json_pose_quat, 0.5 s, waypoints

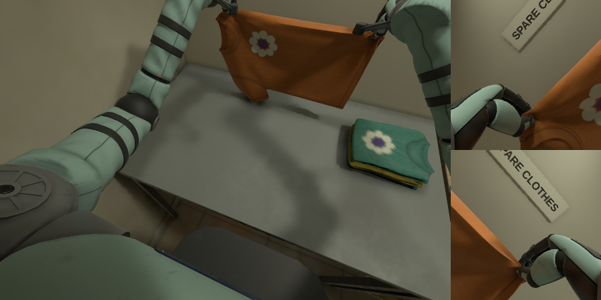R 694 -110 316, 43 0 -90, 90 0 43, 0, tips 14 36 102, 17 48 105, 5 48 105. L 692 263 316, 43 0 -90, -90 0 -43, 0, tips 13 -38 102, 18 -49 105, 4 -47 104. Base. Head 22 53. Camera 109 29 589, 48 23 -85, 38 -92 -4
{"right": {"position": [0.694, -0.110, 0.316], "rotation": [0.156, 0.688, 0.691, 0.157], "gripper": 0.000, "thumb": [0.014, 0.036, 0.102], "index": [0.017, 0.048, 0.105], "middle": [0.005, 0.048, 0.105]}, "left": {"position": [0.692, 0.263, 0.316], "rotation": [0.156, -0.691, 0.688, -0.156], "gripper": 0.000, "thumb": [0.013, -0.038, 0.102], "index": [0.018, -0.049, 0.105], "middle": [0.004, -0.047, 0.104]}, "base": [0.000, 0.000, 0.000], "head": [0.391, 0.929]}

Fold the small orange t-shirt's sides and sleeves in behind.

{"right": {"position": [0.658, -0.111, 0.288], "rotation": [0.159, 0.688, 0.690, 0.161], "thumb": [0.018, 0.065, 0.084], "index": [0.016, 0.025, 0.092], "middle": [0.004, 0.036, 0.099]}, "left": {"position": [0.656, 0.263, 0.288], "rotation": [0.159, -0.691, 0.688, -0.157], "thumb": [0.018, -0.066, 0.084], "index": [0.016, -0.026, 0.093], "middle": [0.004, -0.037, 0.099]}}
